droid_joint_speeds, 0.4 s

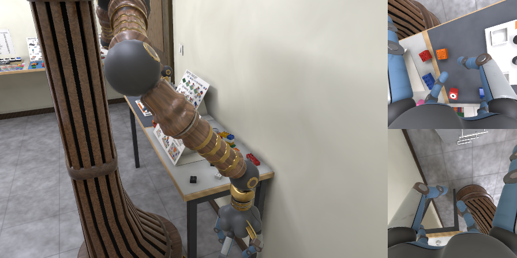R joints 106 82 -140 97 70 -42 -122, 256 -690 118, 0 0 -100, -59 81 0, 41, tips 0 -31 179, 146 0 157, 0 30 179, -145 0 159. L joints 93 58 -120 81 70 -76 -59, 366 568 64, -29 -16 -94, -49 87 0, 40, tips 0 30 179, 145 0 158, 0 -30 179, -148 0 156. Torso joints 614. Base. Camera -111 -1227 864, 34 82 -45, 92 -38 0

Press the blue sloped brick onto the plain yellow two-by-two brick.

[0.00, 0.00, 0.00, 0.00, 0.00, 0.00, 0.00, 0.79, 0.000, 0.000, 0.000, 0.000, 0.000, 0.000, 0.000, 0.000, 0.000, 0.000, 0.000, 0.000, 0.18, 0.03, -0.17, 0.27, -0.08, 0.04, 0.15, 0.79, 0.000, 0.000, 0.000, 0.000, 0.000, 0.000, 0.000, 0.000, 0.000, -0.004, 0.001, -0.004, -0.002, 0.000, 0.000, 0.000]
